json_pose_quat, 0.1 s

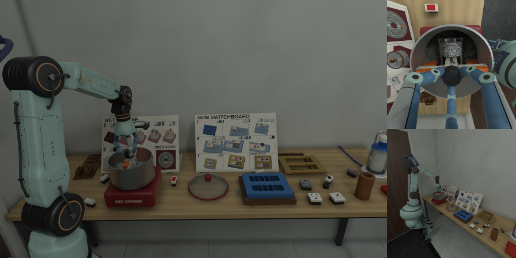R 354 -42 226, -1 0 -100, -93 38 1, 35, tips 0 -24 148, 22 13 148, -22 13 148. Base. Camera -480 -523 724, 89 21 -41, 20 -98 -5
{"arm": {"position": [0.354, -0.042, 0.226], "rotation": [0.004, 0.557, -0.830, -0.003], "gripper": 0.035, "thumb": [0.000, -0.024, 0.148], "index": [0.022, 0.013, 0.148], "middle": [-0.022, 0.013, 0.148]}, "base": [0.000, 0.000, 0.000]}

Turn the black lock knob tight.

{"arm": {"position": [0.353, -0.042, 0.225], "rotation": [0.004, 0.484, -0.875, -0.003], "gripper": 0.018, "thumb": [0.000, -0.007, 0.138], "index": [0.000, 0.000, 0.133], "middle": [0.002, -0.001, 0.133]}}
